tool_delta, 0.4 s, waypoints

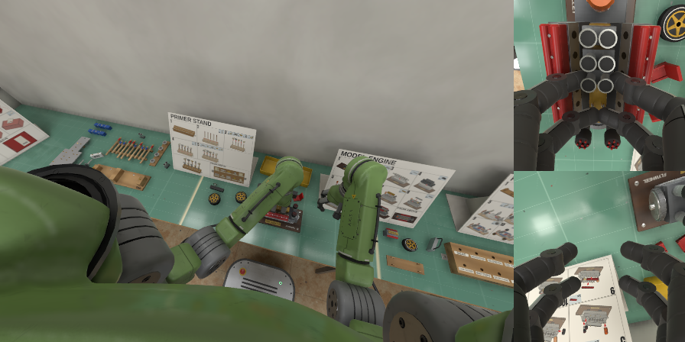R 277 661 240, 1 100 0, -87 1 50, 38, tips 18 -27 147, 18 27 146, -18 27 147, -18 -27 147. L 89 712 275, -1 100 -1, 25 1 97, 17, tips 18 15 146, 18 -17 146, -18 -6 142, -18 6 142. Base. Camera 852, 0 85 52, 100 0 0

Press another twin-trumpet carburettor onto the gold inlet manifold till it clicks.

R500500500500500500499t500500500i500500500m500500500r500500500 L500500500500500500506t500503500i500496500m500497500r500503500 B500500500
